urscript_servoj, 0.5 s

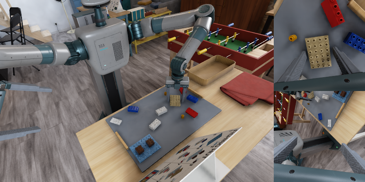R joints -40 124 38 67 161 -112 -12, 510 -443 386, -33 66 -68, 23 -64 -74, 128. L joints 108 39 -125 121 -90 63 34, 506 199 24, 0 0 -100, 70 72 0, 77. Torso joints 612. Camera 989 -353 732, -66 38 -65, 57 82 -10
servoj([-0.6940, 2.1673, 0.6607, 1.1736, 2.8181, -1.9474, -0.2092]) # right
rq_move(0) # right
servoj([1.8882, 0.6737, -2.1873, 2.1182, -1.5682, 1.0919, 0.5976]) # left
rq_move(101) # left
set_torso([0.612])

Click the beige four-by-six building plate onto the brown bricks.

servoj([1.8876, 0.6726, -2.1872, 2.1161, -1.5662, 1.0934, 0.5959]) # left
rq_move(134) # left
